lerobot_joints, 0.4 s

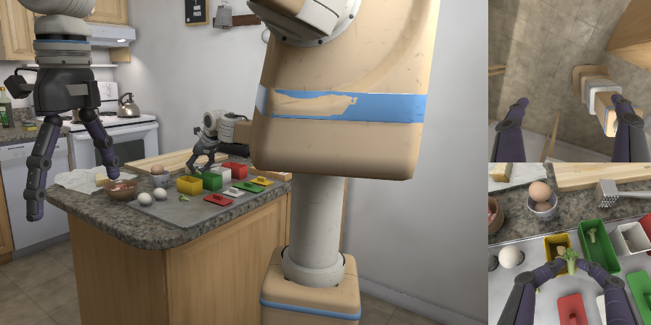R joints 9 8 16 91 21 -69 92, 438 -509 1002, 42 -35 -84, -64 -77 -1, 18, tips 0 -16 146, 0 19 147. L joints 114 48 -102 133 -84 16 -95, 294 286 1221, 0 0 -100, 0 -100 0, 126, tips 0 75 146, 0 -74 147. Torso joints 742. Base. Camera -10 661 1376, 22 -94 -27, -97 -23 1
{"right_j1.pos": 8.5, "right_j2.pos": 7.9, "right_j3.pos": 16.1, "right_j4.pos": 90.7, "right_j5.pos": 21.1, "right_j6.pos": -69.0, "right_j7.pos": 92.4, "right_grip.pos": 14, "right_thumb_x.pos": 0.0, "right_thumb_y.pos": -15.6, "right_thumb_z.pos": 146.5, "right_index_x.pos": 0.0, "right_index_y.pos": 18.8, "right_index_z.pos": 146.6, "left_j1.pos": 114.1, "left_j2.pos": 47.7, "left_j3.pos": -101.5, "left_j4.pos": 133.1, "left_j5.pos": -83.7, "left_j6.pos": 16.1, "left_j7.pos": -95.2, "left_grip.pos": 100, "left_thumb_x.pos": 0.0, "left_thumb_y.pos": 74.6, "left_thumb_z.pos": 146.0, "left_index_x.pos": 0.0, "left_index_y.pos": -74.0, "left_index_z.pos": 146.6, "t1.pos": 741.8, "forward.pos": 0.0, "left.pos": 0.0, "turn_left.pos": 0.0}

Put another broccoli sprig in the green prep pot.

{"right_j1.pos": 12.9, "right_j2.pos": 9.0, "right_j3.pos": 31.2, "right_j4.pos": 81.0, "right_j5.pos": 6.9, "right_j6.pos": -63.4, "right_j7.pos": 90.8, "right_grip.pos": 1, "right_thumb_x.pos": 0.0, "right_thumb_y.pos": -7.0, "right_thumb_z.pos": 143.2, "right_index_x.pos": 0.0, "right_index_y.pos": 6.1, "right_index_z.pos": 142.5, "left_j1.pos": 114.0, "left_j2.pos": 47.7, "left_j3.pos": -101.6, "left_j4.pos": 133.2, "left_j5.pos": -83.6, "left_j6.pos": 16.0, "left_j7.pos": -95.2, "left_grip.pos": 100, "left_thumb_x.pos": 0.0, "left_thumb_y.pos": 74.6, "left_thumb_z.pos": 146.0, "left_index_x.pos": 0.0, "left_index_y.pos": -74.0, "left_index_z.pos": 146.6, "t1.pos": 742.4, "forward.pos": 0.1, "left.pos": 0.1, "turn_left.pos": 0.0}
